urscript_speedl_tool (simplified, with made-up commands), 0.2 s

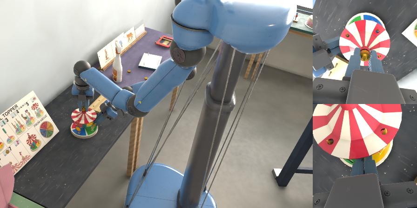R -181 1108 1192, -66 70 -27, -37 0 93, 6. L -232 1000 1170, 0 100 0, -100 0 -5, 20. Base. Camera 1141, 7 62 78, 99 -12 0

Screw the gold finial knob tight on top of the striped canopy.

right: speedl(in_tool([0.000, 0.000, 0.000, 0.00, 0.00, 0.00]), a=5)
right: rq_move(233)
left: speedl(in_tool([0.000, 0.000, 0.000, 0.00, 0.01, 2.08]), a=5)
left: rq_move(217)
set_base([0.000, 0.000, 0.00])
